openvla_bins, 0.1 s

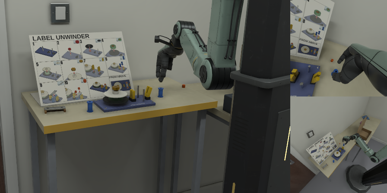R 64 -90 1659, -22 93 30, -16 -34 93, 25, tips 19 25 148, 20 87 150, 8 52 89, -13 48 79. Base. Camera 1372, 4 -95 -31

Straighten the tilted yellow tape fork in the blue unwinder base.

122 129 119 131 116 114 55 128 128 128 128 128 128 128 128 128 128 128 128 128 128 128
